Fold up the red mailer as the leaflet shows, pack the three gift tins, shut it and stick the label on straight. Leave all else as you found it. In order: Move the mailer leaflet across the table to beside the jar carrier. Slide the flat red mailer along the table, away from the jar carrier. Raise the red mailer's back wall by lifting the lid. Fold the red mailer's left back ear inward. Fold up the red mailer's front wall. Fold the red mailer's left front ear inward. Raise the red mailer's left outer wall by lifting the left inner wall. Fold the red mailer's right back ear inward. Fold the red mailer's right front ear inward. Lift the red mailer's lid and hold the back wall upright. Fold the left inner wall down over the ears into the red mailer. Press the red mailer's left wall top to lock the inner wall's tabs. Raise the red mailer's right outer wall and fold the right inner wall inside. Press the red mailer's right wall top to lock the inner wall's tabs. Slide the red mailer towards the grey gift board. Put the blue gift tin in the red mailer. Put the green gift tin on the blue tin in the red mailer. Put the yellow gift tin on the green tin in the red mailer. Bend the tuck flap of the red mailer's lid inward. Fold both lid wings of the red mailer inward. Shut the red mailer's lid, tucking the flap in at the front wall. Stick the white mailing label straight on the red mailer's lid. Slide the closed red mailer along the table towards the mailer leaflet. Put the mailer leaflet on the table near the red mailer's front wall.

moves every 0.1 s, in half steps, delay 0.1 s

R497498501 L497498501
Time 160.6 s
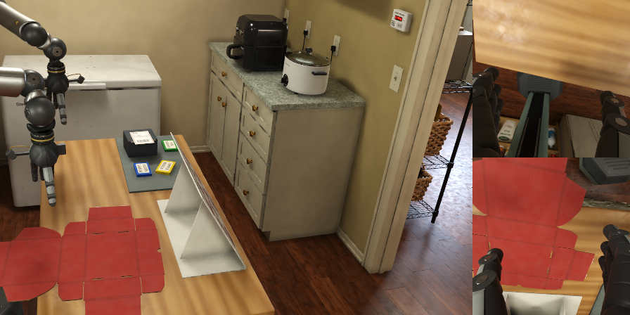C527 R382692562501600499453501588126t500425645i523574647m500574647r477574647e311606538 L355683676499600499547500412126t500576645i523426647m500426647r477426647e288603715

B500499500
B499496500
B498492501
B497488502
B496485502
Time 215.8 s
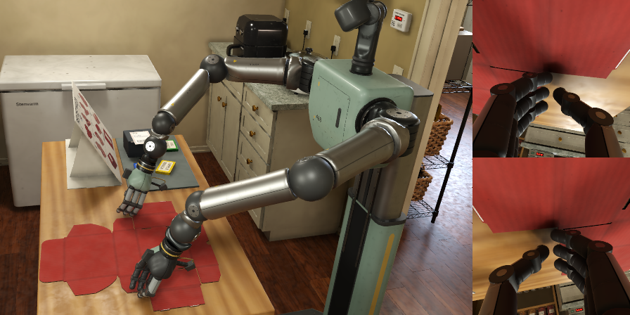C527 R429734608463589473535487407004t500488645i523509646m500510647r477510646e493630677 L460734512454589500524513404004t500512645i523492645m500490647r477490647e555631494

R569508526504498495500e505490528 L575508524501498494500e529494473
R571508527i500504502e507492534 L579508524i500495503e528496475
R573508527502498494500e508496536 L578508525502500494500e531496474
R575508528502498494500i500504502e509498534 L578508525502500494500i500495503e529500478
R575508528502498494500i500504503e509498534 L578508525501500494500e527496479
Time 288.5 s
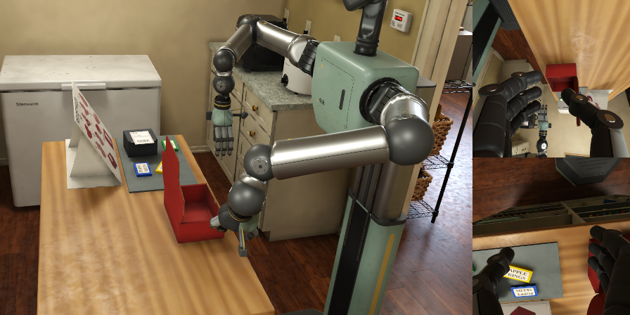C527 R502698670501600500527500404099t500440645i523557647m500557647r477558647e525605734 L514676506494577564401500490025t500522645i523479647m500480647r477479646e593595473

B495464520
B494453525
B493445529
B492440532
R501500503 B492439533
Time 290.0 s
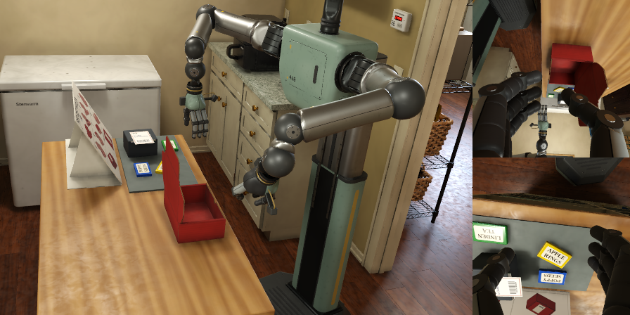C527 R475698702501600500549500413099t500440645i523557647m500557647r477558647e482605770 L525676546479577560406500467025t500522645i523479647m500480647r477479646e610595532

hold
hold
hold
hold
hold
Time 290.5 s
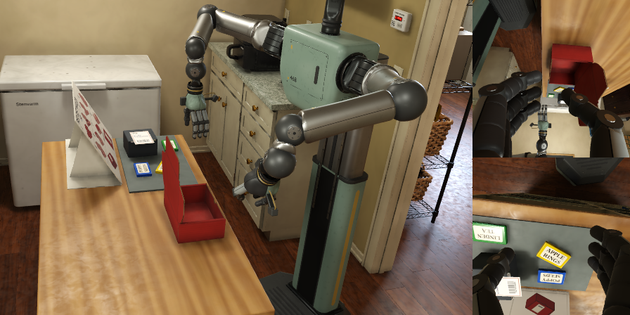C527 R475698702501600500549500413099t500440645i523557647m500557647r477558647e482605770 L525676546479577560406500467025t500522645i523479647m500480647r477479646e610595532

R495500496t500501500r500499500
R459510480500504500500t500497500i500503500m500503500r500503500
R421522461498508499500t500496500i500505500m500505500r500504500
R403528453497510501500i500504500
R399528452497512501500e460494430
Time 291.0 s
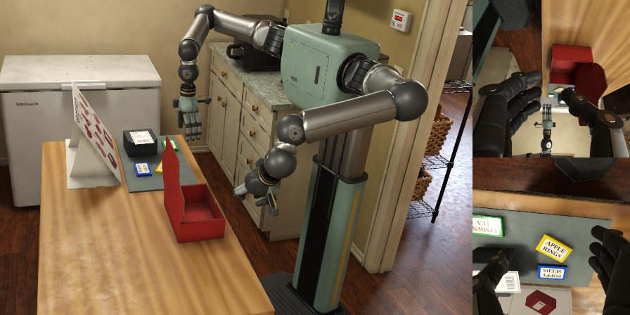C527 R466701698501600500546499411103t500439645i523560647m500560647r477560647e478604764 L525676546479577560406500467025t500522645i523479647m500480647r477479646e610595532

R399526452499512502500
R401526452499512502500t500499500
R402526451499514502500
R408524456499512502500
R444514473499508502500
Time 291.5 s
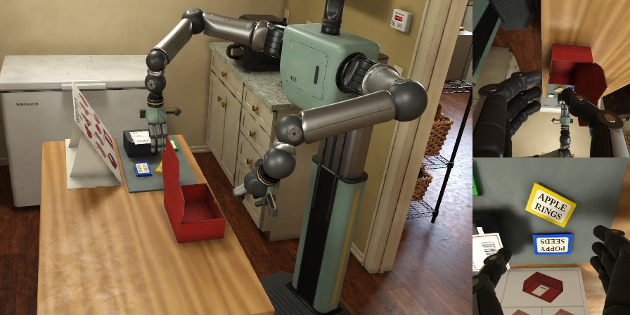C527 R438709685501600499535499406108t500437645i523562647m500562647r477562647e468605743 L525676546479577560406500467025t500522645i523479647m500480647r477479646e610595532

R482504492
hold
hold
hold
hold
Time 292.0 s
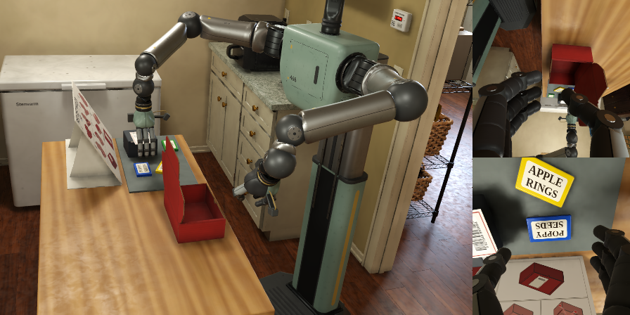C527 R430710681500600499532499405108t500436645i523562647m500562647r477562647e466607737 L525676546479577560406500467025t500522645i523479647m500480647r477479646e610595532

R499538502500502500500e495516487
R498576506e493534475
R499594506498502499500e494546473
R499586502e498546475
R503566503e497538477
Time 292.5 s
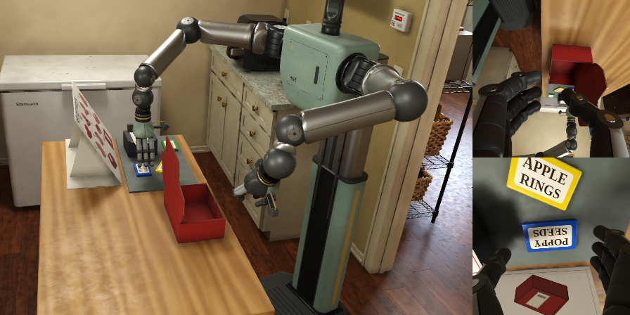C527 R429724681501600499531499405108t500436645i523562647m500562647r477562647e466613734 L525676545479577560406500467025t500522645i523479647m500480647r477479646e610595532

R504540502
R503516499
hold
hold
Rt500503500i500499500m500499500r500499500
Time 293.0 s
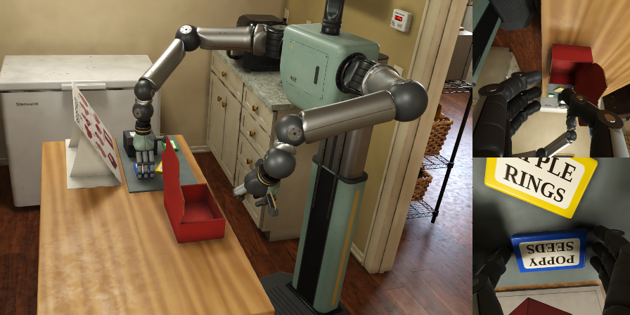C527 R430734681500600499531499405108t500436645i523562647m500562647r477562647e465618731 L525676545479577560406500467025t500522645i523479647m500480647r477479646e610595532

Rt500506500i500496500m500496500r500496500 L501498503
Ri500492500m500492500r500492500
Ri500496500m500496500r500496500
Ri500496500m500496500r500496500
Rt500503501i500496500m500496500r500496500
hold
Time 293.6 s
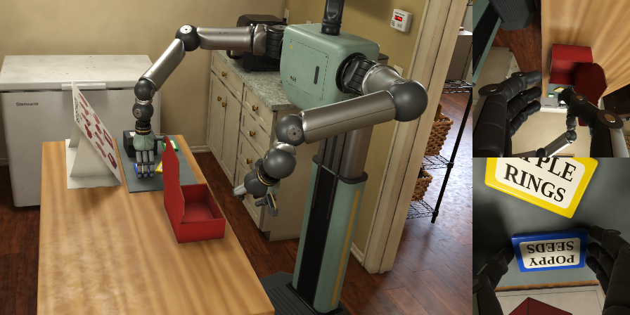C527 R429734681500600499531499405097t500441645i523555647m500556647r477555647e465618731 L525676546479577560406500467025t500522645i523479647m500480647r477479646e610595532

Rt500504500
Rt500505500
Ri500498500m500498500r500498500
Rt500516501i500492500m500492500r500492500
Rt500526500i500486500m500487500r500486500
Rt500525500i500487500r500487500
Rt500522500
Rt500517500i500491500m500491500r500491500
Rt500512500i500493500m500493500r500493500
Rt500509500i500495500m500495500r500495500
Rt500507500i500496500m500496500r500496500
R501498503t500506500i500497500m500497500r500497500
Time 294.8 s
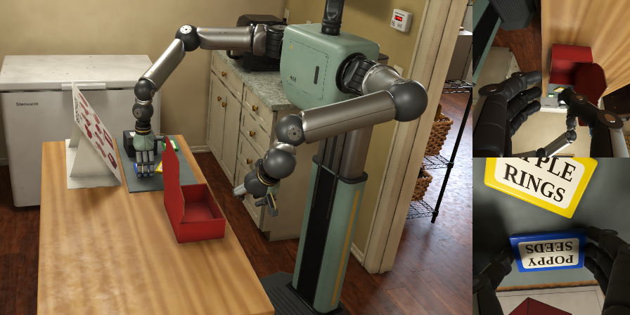C527 R429734681500600499531499405090t500443645i523551647m500551647r477551647e465618731 L525676545479577560406500467025t500522645i523479647m500480647r477479646e610595532

R501490503t500505500m500498500
R501474503t500504501i500498500r500498500
R502442501m500498500
R504416502t500503501m500499500
R501402503
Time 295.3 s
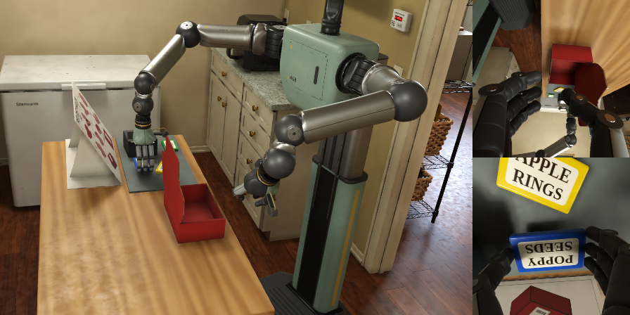C527 R429726681500600498531498405092t500442645i523552646m500552646r477552646e466615733 L525676545479577560406500467025t500522645i523479647m500480647r477479646e610595532

R501408503
R501442503e502472501
R502480501t500505500e499484493
Re498496490
Rm500498500
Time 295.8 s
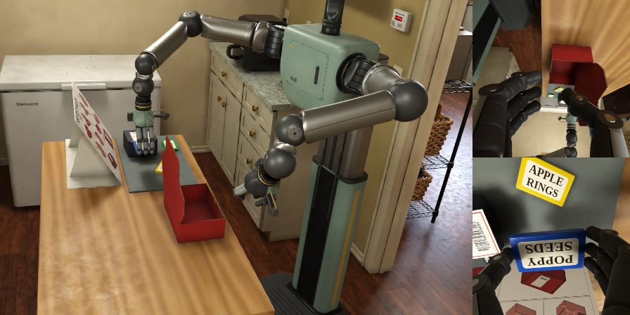C527 R430710682501600498531498405092t500442645i523552646m500552646r477552646e467606738 L525676545479577560406500467025t500522645i523479647m500480647r477479646e610595532

R510498498
R550496471
R595496443502500501500
R616494428502498501500t500504501
R615494426e491502455
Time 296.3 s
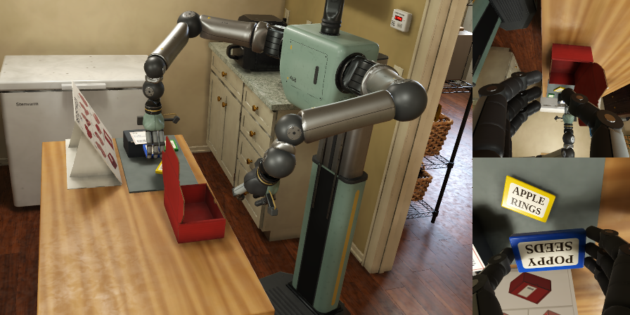C527 R443710673500600499531499405092t500442644i523552646m500552646r477552646e466606736 L525676546479577560406500467025t500522645i523479647m500480647r477479646e610595532

R616496424e490496437
R612496422
R596496409
R579498395500498500500t500505500
R561498380
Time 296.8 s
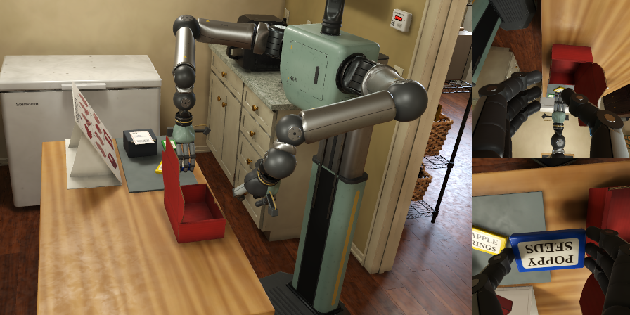C527 R470709650500600499532499405092t500442645i523552646m500552646r477552646e464607719 L525676546479577560406500467025t500522645i523479647m500480647r477479646e610595532

R548498375e517504370
R542498372
R541506376
R534532391t500504501
R524560410498500499500
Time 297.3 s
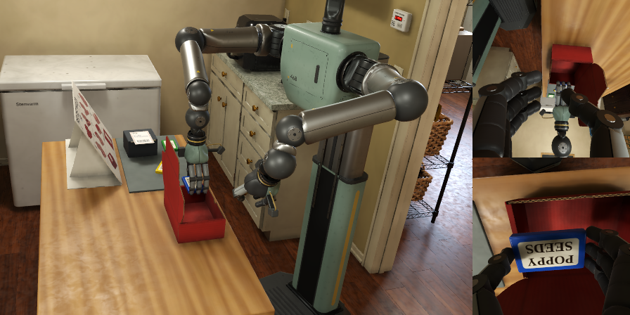C527 R483711615500600500532500405092t500442644i523552646m500552646r477552646e470610684 L525676545479577561406500467025t500522645i523479647m500480647r477479646e610594532

R511596446
R496616479e532570462
R493588501e519550482
R495544507t500504500i500498500
R498514506t500501500i500499500m500499500r500499500
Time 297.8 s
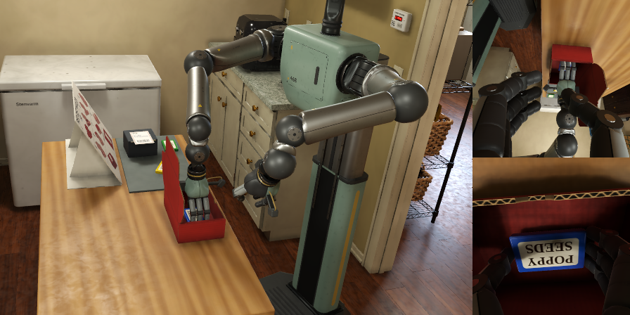C527 R484734604500600500532500405092t500442645i523552646m500552646r477552646e480625668 L525676545479577560406500467025t500522645i523479647m500480647r477479646e610595532

Rt500499500i500501500m500501500r500501500
hold
Rt500499500i500501500m500502500r500502500
Rt500499500i500502500
Rt500497500i500504500m500504500r500504500
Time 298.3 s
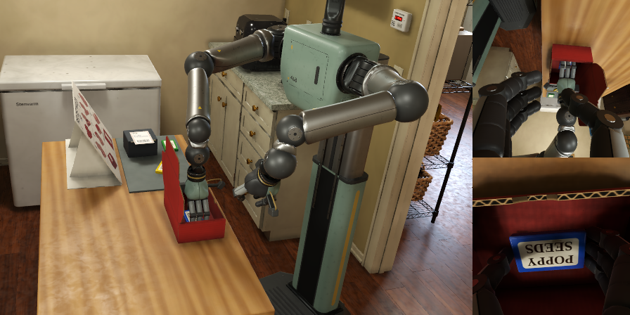C527 R484735605500600499532499405095t500441645i523553646m500553646r477553646e480626668 L525676545479577560406500467025t500522645i523479647m500480647r477479646e610595532

Rt500494500i500508500m500507500r500507500
Rt500495500i500508500m500508500r500508500
Rt500498500i500505500m500505500r500505500
hold
hold
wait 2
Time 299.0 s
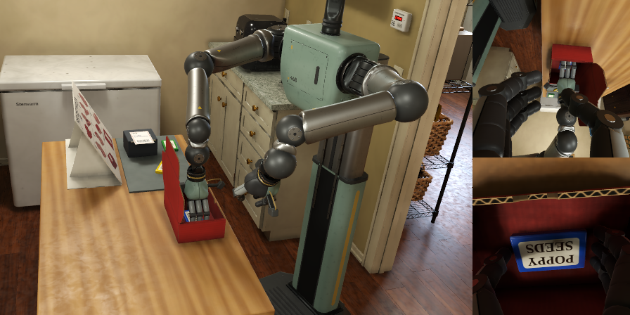C527 R484735605500600499532499405107t500436645i523561647m500561647r477561647e480626669 L525676545479577560406500467025t500522645i523479647m500480647r477479646e610595532

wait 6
R500498504
R499498506
hold
hold
hold
R501476503
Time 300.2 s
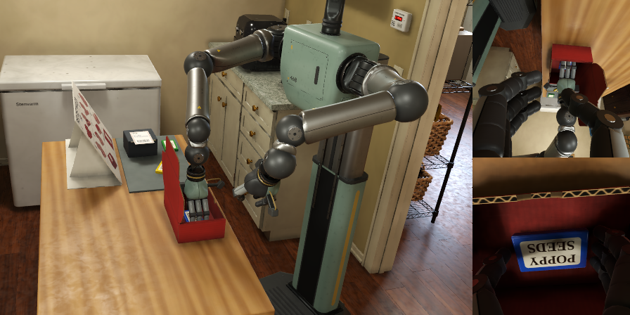C527 R484735605500600499532499405107t500436645i523561647m500561647r477561647e480626669 L525676545479577560406500467025t500522645i523479647m500480647r477479646e610595532

R503450503
R507414505
R507390514i500501500m500501500r500501500
R498394545e471430546
R486420581
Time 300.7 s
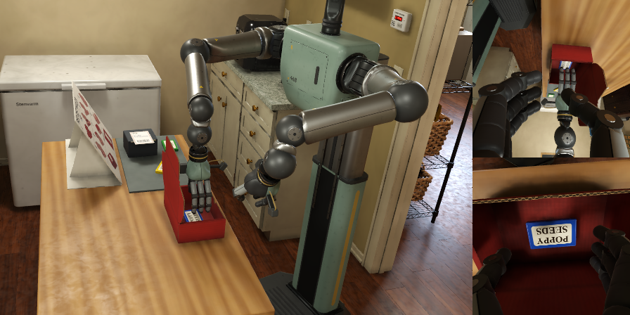C527 R485716607500600499532499405107t500436645i523562647m500561647r477561647e476616673 L525676545479577561406500467025t500522645i523479647m500480647r477479646e610595532

R475458609
R467490621
R465502626500502500500
R465504626e481492614
R467502625 Le493504501
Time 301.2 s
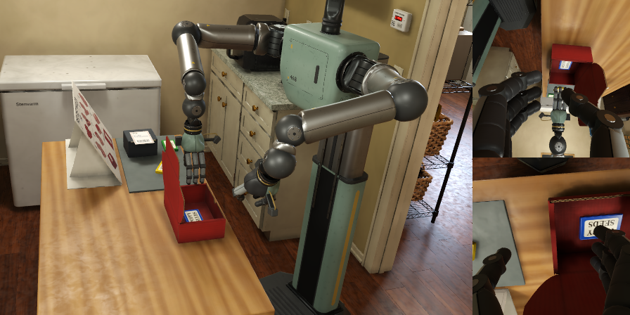C527 R477708637500600498531499405108t500436645i523562647m500562647r477562647e466608701 L525676545479577560406500467025t500522645i523479647m500480647r477479646e610594532

R468500624503502499500
R465500625
R467506627
R465502626
R465502626500502500500
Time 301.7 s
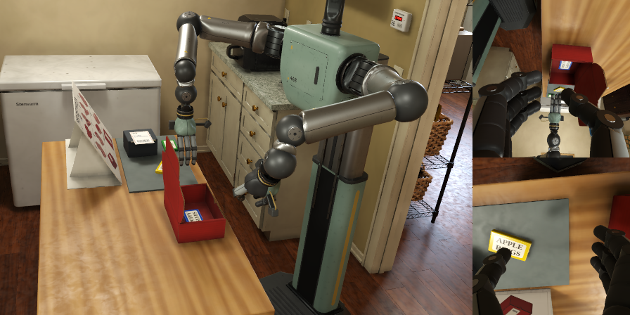C527 R468709671500600499531499405108t500436645i523562647m500562647r477562647e466606734 L525676545479577560406500467025t500522645i523479647m500480647r477479646e610595532

R465502626
R465500625e550502605
R465500625
R466500623
R466502623502502501500
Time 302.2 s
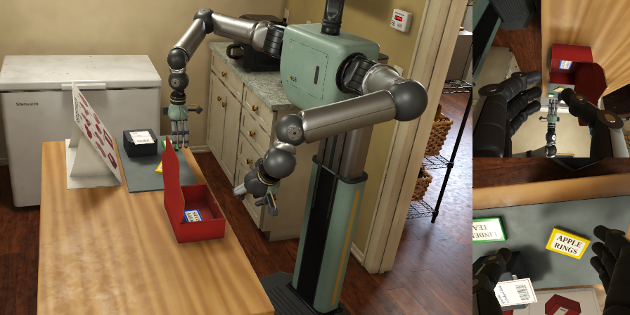C527 R458710705500600499530498405108t500436645i523562647m500562647r477562647e479608766 L525676546479577560406500467025t500522645i523479647m500480647r477479646e610595532

R466502623
R466500623
R469500615
R482500573
hold
